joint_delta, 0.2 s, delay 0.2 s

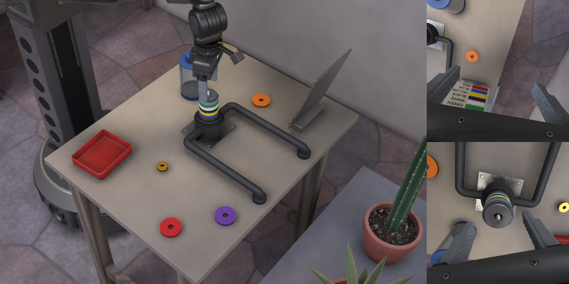R joints 109 -6 -119 61 -71 32 -44, 612 -34 166, 0 0 -100, 35 -94 0, 72. L joints 133 17 -132 77 -74 45 141, 591 251 326, 0 0 -100, 0 100 0, 110. Torso joints 692. Base. Camera 1276 -863 1119, -41 53 -74, 79 62 0

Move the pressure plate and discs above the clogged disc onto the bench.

R432501489498539443514500 L500500500500500500500500 B500500500
